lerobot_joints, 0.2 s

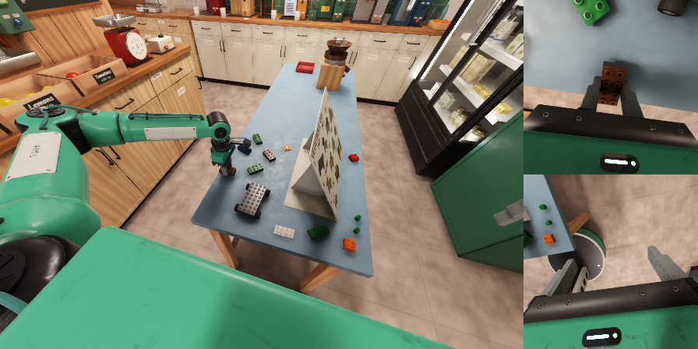R joints 144 83 -124 125 -74 103 -139, 402 -422 272, 0 0 -100, 0 -100 0, 110. L joints 85 57 -100 107 83 -78 -36, 547 302 33, 0 0 -100, -100 -3 0, 30. Torso joints 567. Base. Head 17 50. Camera 128 23 573, 61 19 -77, 30 -95 0
{"right_j1.pos": 143.9, "right_j2.pos": 83.2, "right_j3.pos": -123.5, "right_j4.pos": 124.5, "right_j5.pos": -73.7, "right_j6.pos": 103.2, "right_j7.pos": -138.6, "right_grip.pos": 100, "left_j1.pos": 85.4, "left_j2.pos": 56.6, "left_j3.pos": -99.8, "left_j4.pos": 107.5, "left_j5.pos": 83.2, "left_j6.pos": -77.9, "left_j7.pos": -36.3, "left_grip.pos": 28, "t1.pos": 566.6, "forward.pos": 0.0, "left.pos": 0.0, "turn_left.pos": 0.0, "pan.pos": 17.3, "tilt.pos": 49.8}

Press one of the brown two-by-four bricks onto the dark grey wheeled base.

{"right_j1.pos": 143.9, "right_j2.pos": 83.2, "right_j3.pos": -123.5, "right_j4.pos": 124.5, "right_j5.pos": -73.7, "right_j6.pos": 103.2, "right_j7.pos": -138.6, "right_grip.pos": 100, "left_j1.pos": 86.8, "left_j2.pos": 56.9, "left_j3.pos": -98.4, "left_j4.pos": 109.2, "left_j5.pos": 84.6, "left_j6.pos": -80.2, "left_j7.pos": -29.9, "left_grip.pos": 18, "t1.pos": 566.6, "forward.pos": 0.0, "left.pos": 0.0, "turn_left.pos": 0.0, "pan.pos": 17.2, "tilt.pos": 49.7}
